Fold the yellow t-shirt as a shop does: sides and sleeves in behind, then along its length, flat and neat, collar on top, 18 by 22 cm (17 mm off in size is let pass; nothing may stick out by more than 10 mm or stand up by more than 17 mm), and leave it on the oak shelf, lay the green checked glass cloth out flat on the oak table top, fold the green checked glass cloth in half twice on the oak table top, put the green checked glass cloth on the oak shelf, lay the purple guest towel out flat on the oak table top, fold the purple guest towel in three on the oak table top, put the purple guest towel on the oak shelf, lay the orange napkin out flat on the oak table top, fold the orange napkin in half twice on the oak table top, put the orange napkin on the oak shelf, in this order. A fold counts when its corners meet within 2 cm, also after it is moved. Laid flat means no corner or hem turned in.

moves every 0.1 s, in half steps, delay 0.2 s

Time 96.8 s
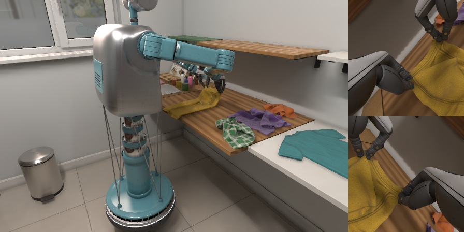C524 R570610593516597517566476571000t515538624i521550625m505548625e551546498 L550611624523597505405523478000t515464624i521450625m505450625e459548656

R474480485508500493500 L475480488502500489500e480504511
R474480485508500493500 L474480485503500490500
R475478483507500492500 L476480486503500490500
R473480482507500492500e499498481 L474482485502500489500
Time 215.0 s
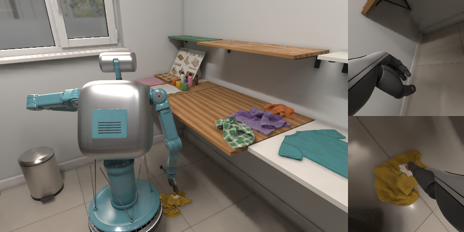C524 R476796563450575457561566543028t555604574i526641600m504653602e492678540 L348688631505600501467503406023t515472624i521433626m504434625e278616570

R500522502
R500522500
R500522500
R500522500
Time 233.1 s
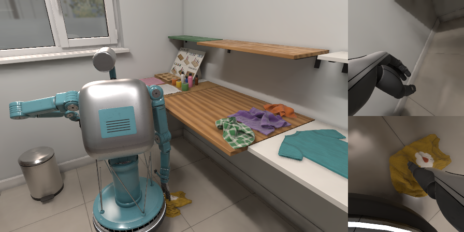C524 R461804558443566452559574532028t555604574i526641600m504653602e473682571 L325688615505600503492503400023t515472624i521433626m504434625e274616538

R493500497
hold
hold
hold
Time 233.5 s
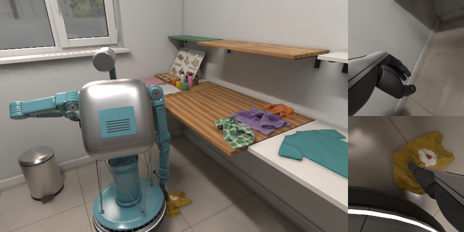C524 R459804557442565451558575531028t555604574i526641600m504653602e472682570 L325688615505600503492503400023t515472624i521433626m504434625e274616538

hold
R502498502500502500500
R502494502500504500500
R499486504500506500500e545488466
R495476503500508500500e556482460
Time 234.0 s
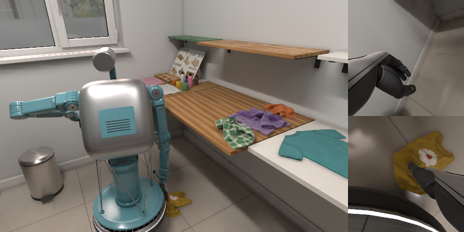C524 R458804557442565452559575531028t555604574i526641600m504653602e473682570 L325688615505600503492503400023t515472624i521433626m504434625e274616538

R495472503500508500500e551480459
R497472506502510500500e538482462
R499480506502508500500e525486476
R499488504500504500500
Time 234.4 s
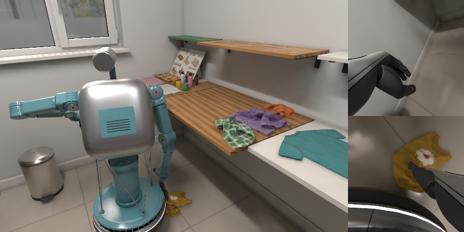C524 R458799558440565454560575528028t555604574i526641600m504653602e483679562 L325688615505600503492503400023t515472624i521433626m504434625e274616538

hold
hold
hold
B499500496
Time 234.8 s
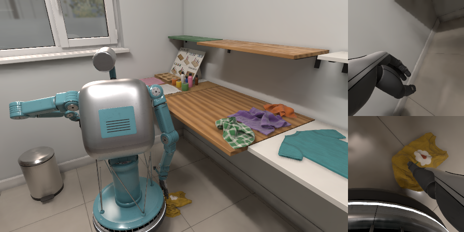C524 R458796559438566457561575526028t555604574i526641600m504653602e486677558 L325688615505600503492503400023t515472624i521433626m504434625e274616538

B498501484
B495503467
B493504452
B491505441
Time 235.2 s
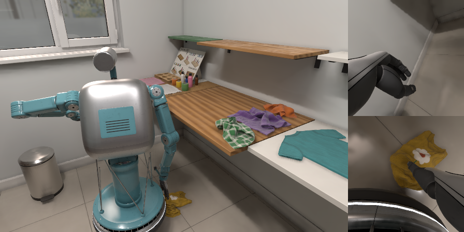C524 R459796557437566459562575524028t555604574i526641600m504653602e487677557 L328688617505600503489503401023t515472624i521433626m504434625e274616540

B491505436
B491505436
B492505441
B493504451
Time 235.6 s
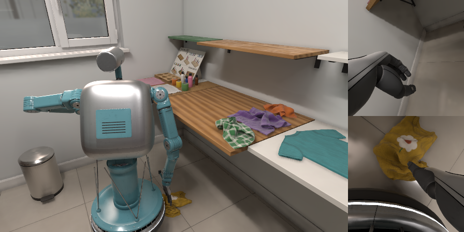C524 R464796545430566471565575512028t555604574i526641600m504653602e492677541 L347688627505600501471503404023t515472624i521433626m504434625e279616561

B495502466
B497501483
hold
hold
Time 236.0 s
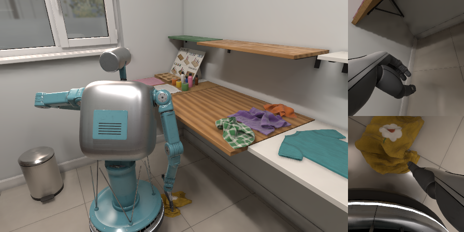C524 R466796535427566481566575504028t555604574i526641600m504653602e493677526 L361688633505600501458503409023t515472624i521433626m504434625e286616578

hold
hold
hold
R501500504500504500500
R504502512502508500500
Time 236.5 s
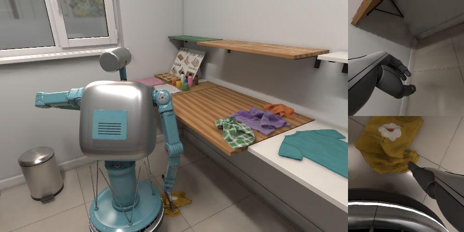C524 R466796535427566481566575504028t555604574i526641600m504653602e493677525 L361688633505600501458503409023t515472624i521433626m504434625e287616579

R508502523504516497500
R511502533504522497500
R513504540504530497500
R516506548506534497500
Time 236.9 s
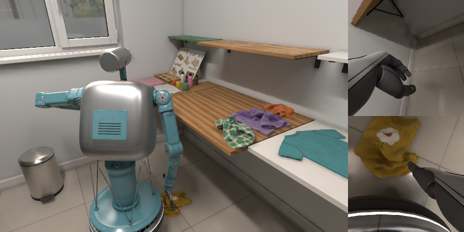C524 R467797539427567488567574499028t555604574i526641600m504653602e493677525 L361688633505600501458503409023t515472624i521433626m504434625e287616579

R516506548506534497500
R518504546505536495500
R517504540505536495500
R517506530506536497500
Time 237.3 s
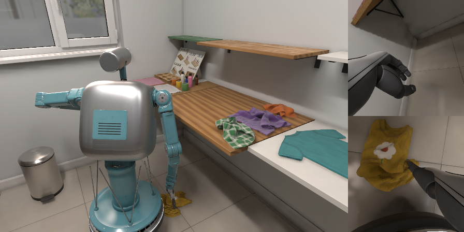C524 R471798550427568508567573485028t555604574i526641600m504653602e492678527 L361688633505600501458503409023t515472624i521433626m504434625e287616579

R518506521504536497500
R518506513502536498500
R518506511502536498500
R518506511502538498500
